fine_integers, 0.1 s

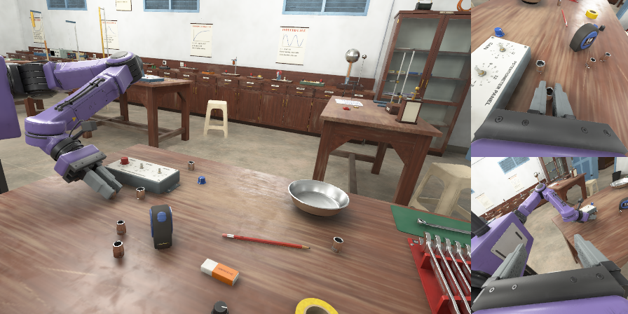R 376 -171 274, -18 95 -25, 96 12 -24, 94. L 567 258 23, 72 38 -58, 47 -88 0, 17. Base. Camera 1145 47 340, -62 70 -36, 72 69 8
37645,-17068,27415,-13898,-13005,-7875,9400,56736,25844,2274,-25317,-6307,-13104,1704,0,0,0

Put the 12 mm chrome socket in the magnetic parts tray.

37632,-17064,27428,-13898,-13005,-7876,9400,56828,25898,4161,-25324,-6312,-13103,0,1,-1,0
